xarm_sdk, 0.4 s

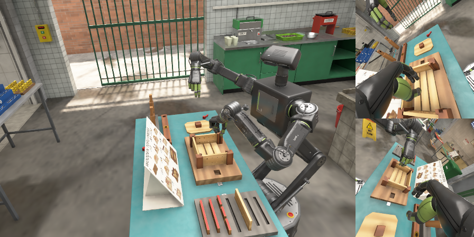R 403 -270 307, 0 0 -100, 50 87 0, 46, tips 15 16 124, 24 77 125, 6 77 125, -10 40 66, -21 39 59. L 416 13 188, 1 -3 -100, -9 100 -3, 20, tips 15 -29 125, 23 -64 125, 6 -64 126, -10 -40 66, -21 -39 59. Base. Camera 997 945 903, -30 -82 -49, -92 38 -6
right.set_servo_cartesian([402.9, -270.5, 307.1, -179.8, 0.0, 150.2])
right.set_gripper_position(408)
right.move_thumb(14.9, 16.1, 124.1)
right.move_index(23.5, 77.2, 125.3)
right.move_middle(6.3, 77.2, 125.1)
right.move_ring(-10.2, 40.4, 66.3)
right.move_little(-21.4, 38.9, 59.3)
left.set_servo_cartesian([416.3, 13.0, 188.1, -178.4, 0.4, -174.6])
left.set_gripper_position(175)
left.move_thumb(14.9, -29.4, 124.7)
left.move_index(23.5, -64.1, 125.5)
left.move_middle(6.1, -64.3, 125.8)
left.move_ring(-9.7, -40.3, 66.0)
left.move_little(-21.1, -38.9, 59.5)
base.move(0.0, 0.0, 0.0)

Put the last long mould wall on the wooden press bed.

right.set_servo_cartesian([402.5, -271.7, 306.9, -179.8, 0.0, 150.2])
right.set_gripper_position(409)
right.move_thumb(14.8, 16.3, 124.0)
right.move_index(23.5, 77.3, 125.3)
right.move_middle(6.3, 77.1, 125.2)
right.move_ring(-10.3, 40.5, 66.5)
right.move_little(-21.0, 38.9, 59.3)
left.set_servo_cartesian([446.7, 119.0, 170.6, -178.7, 0.3, -155.0])
left.set_gripper_position(179)
left.move_thumb(14.9, -28.7, 124.8)
left.move_index(23.5, -64.8, 125.7)
left.move_middle(6.1, -64.2, 125.9)
left.move_ring(-9.8, -40.2, 65.7)
left.move_little(-20.9, -38.8, 59.5)
base.move(-0.1, 0.0, 0.0)
